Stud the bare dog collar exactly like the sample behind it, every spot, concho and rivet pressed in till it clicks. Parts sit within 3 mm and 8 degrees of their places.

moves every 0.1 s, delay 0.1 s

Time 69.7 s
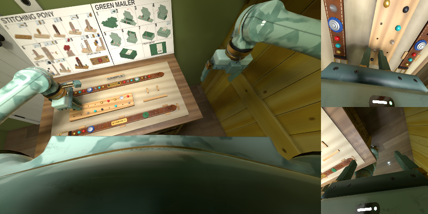C566 R561596326500600500600500500110e621541287 L394631308500600500528500404022e370569240

L500504500
hold
hold
L500499500500500500478
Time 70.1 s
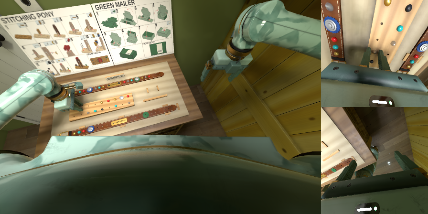C566 R561596326500600500600500500110e621541287 L394633308500600500528500404022e370569240

hold
hold
hold
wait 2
L500495499
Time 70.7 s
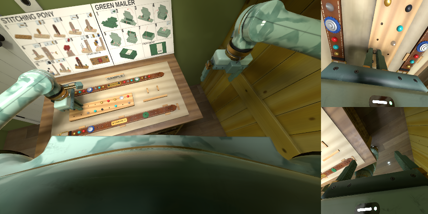C566 R561596326500600500600500500110e621541287 L394633308500600500528500404011e370569240

L501490499
L506488495
L512488489
L519492481e495491490
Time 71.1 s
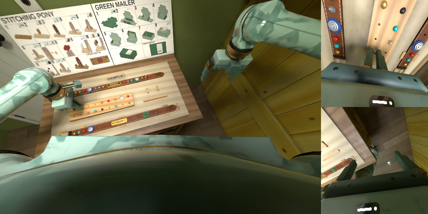C566 R561597326500600500600500500110e621541286 L397628306500600500528500404011e368565239

L525496475e497494490
L530499471e497495490
L532500469e499498491
L534502468
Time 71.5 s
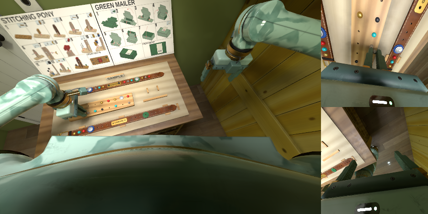C566 R561597326500600500600500500110e621541287 L409628294499600500528500404011e367563236

L534503468500500499500
L529503473
L523503478
L513502488
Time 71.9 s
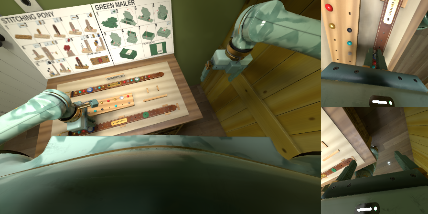C566 R561597326500600500600500500110e621541287 L420629284500600500528500404011e368565233

hold
L500500500
hold
L500501500
L499506499
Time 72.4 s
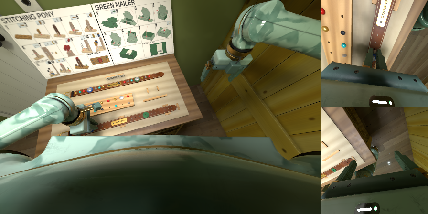C566 R561597326500600500600500500110e621541287 L422629282500600500528500404011e369567233

L498511499
L499512499
L500510500e505510495
L500507500e505509496
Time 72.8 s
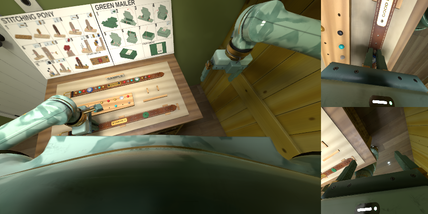C566 R561597326500600500600500500110e621541287 L422633282500600500528500404011e370569232

L500505500
hold
hold
L500502500
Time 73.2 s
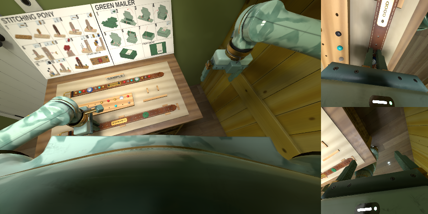C566 R561596326500600500600500500110e621541287 L422635282500600500528500404011e371571231

L500500500500500500510
hold
hold
hold
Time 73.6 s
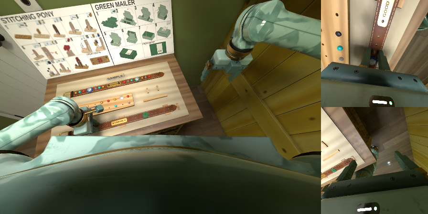C566 R561596326500600500600500500110e621541286 L422635282500600500528500404021e371571230

L500498499
L500494499
L500490500
L500491500
hold
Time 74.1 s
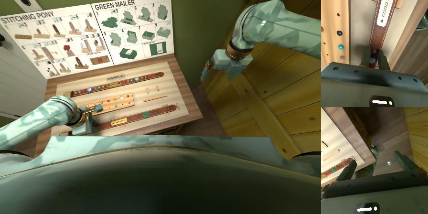C566 R561596326500600500600500500110e621541287 L422632282500600500528500404021e370569232

hold
L500500500500500500479
hold
hold
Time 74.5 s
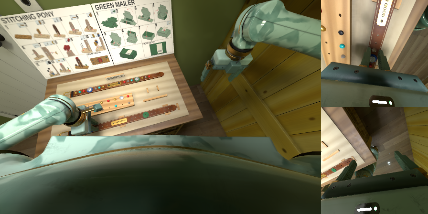C566 R561596326500600500600500500110e621541287 L422631282500600500528500404013e370569232

hold
L500501500
L500504500
L500508500
L500510499
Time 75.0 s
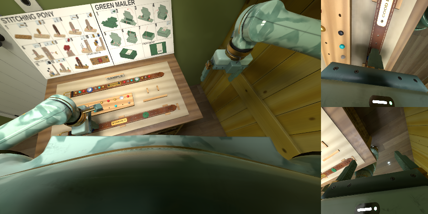C566 R561596326500600500600500500110e621541287 L422632282500600500528500404000e370569232

L500512499
L500513499
hold
hold
L500505499
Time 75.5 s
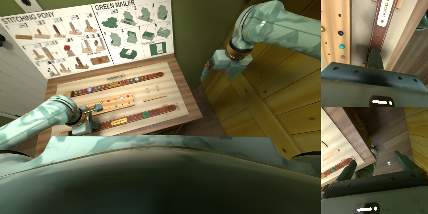C566 R561597326500600500600500500110e621541287 L422633282499600501528501404000e370570232

L499497501
L497490508
L494486517500500500522e499498510
L490489529e503505515
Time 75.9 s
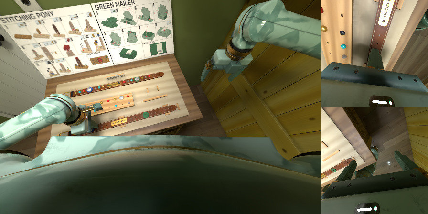C566 R561596326500600500600500500110e621541286 L421630284500600500528500404000e370568234

L487494539e506511520
L486499541e508514521
L489502534e508513517
L493501519e505508510
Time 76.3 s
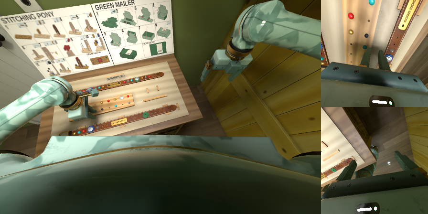C566 R561597326500600500600500500110e621541286 L416628298500600500528500404022e372572241

L498500506
L500500500
hold
hold
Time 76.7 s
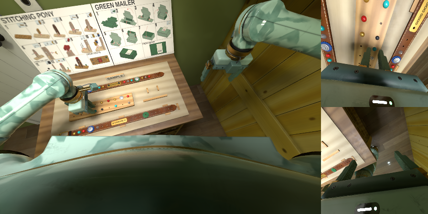C566 R561596326500600500600500500110e621541287 L414628303500600500528500404022e373574243

hold
L500506500
L500512500
L500511500
L500507500
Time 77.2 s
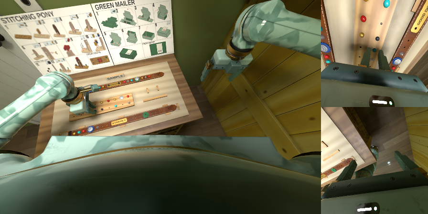C566 R561596326500600500600500500110e621541287 L414631303500600500528500404022e374576243

hold
hold
hold
L500500499500500500478
hold
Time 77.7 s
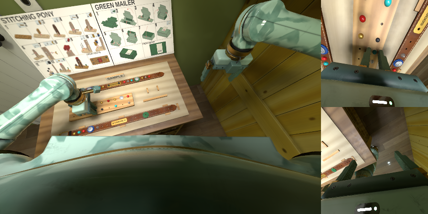C566 R561596326500600500600500500110e621541287 L414633303500600500528500404022e375577242

hold
hold
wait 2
L500494500
L501489499
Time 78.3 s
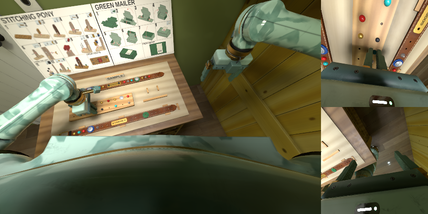C566 R561596326500600500600500500110e621541287 L414633303500600500528500404012e374576243

L504487493
L509489486
L517493473e496494490
L523498463e498497486
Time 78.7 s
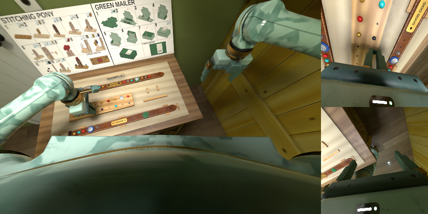C566 R561596326500600500600500500110e621541286 L417628299500600500528500404012e372572241

L525502460e500501485
L522505465
L513504480
L505502493
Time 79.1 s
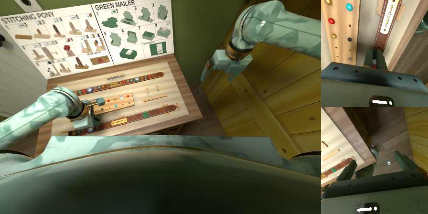C566 R561597326500600500600500500110e621541287 L427629284500600500528500404012e372574236

hold
hold
L500506500
L500512499
